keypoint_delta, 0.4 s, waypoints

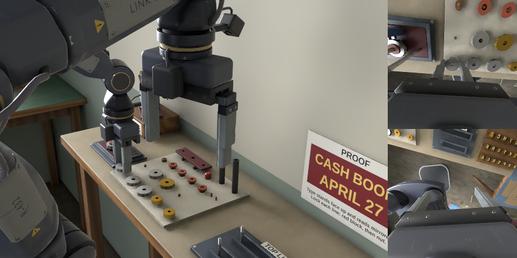R -9 268 555, 0 100 0, 78 0 -62, 110. L -172 543 1010, 0 100 0, 55 0 -84, 35. Camera 567, 0 41 91, 100 0 0

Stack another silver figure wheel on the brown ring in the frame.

R500500500499500500499500500 L478377563481501529519501470
